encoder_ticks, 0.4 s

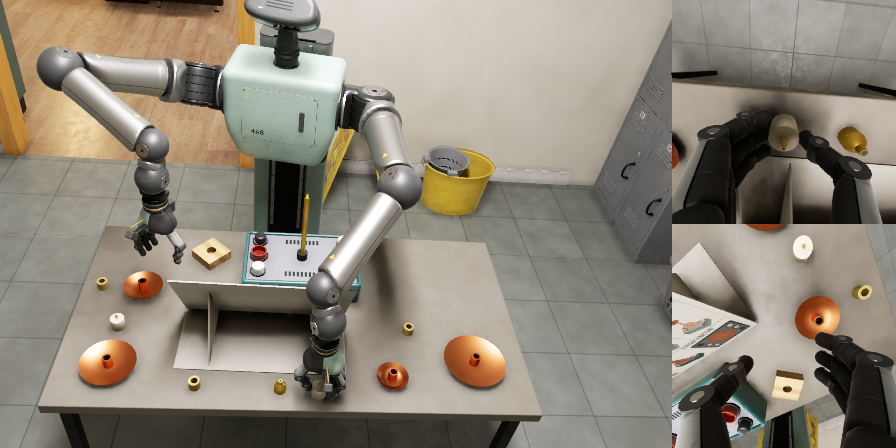R joints 121 47 -124 127 -69 11 -85, 427 -230 171, -1 1 -100, -33 -94 -1, 71, tips 0 -45 145, 23 43 146, 0 44 147, -23 43 146. L joints 95 19 -127 63 -59 20 -122, 647 214 35, -1 0 -100, 17 -99 0, 32, tips 0 25 145, 23 -23 147, 0 -24 147, -23 -23 147. Torso joints 689. Base. Camera 1478 243 1245, -76 -3 -65, -13 99 9
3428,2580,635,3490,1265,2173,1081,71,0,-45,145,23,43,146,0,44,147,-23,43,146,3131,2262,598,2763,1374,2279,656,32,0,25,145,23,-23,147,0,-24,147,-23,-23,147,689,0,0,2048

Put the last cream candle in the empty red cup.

3428,2580,635,3490,1265,2173,1081,72,0,-45,145,23,44,146,0,44,147,-23,43,146,3131,2262,598,2764,1374,2279,656,15,0,10,140,23,-16,144,0,-15,144,-23,-16,145,689,0,0,2048
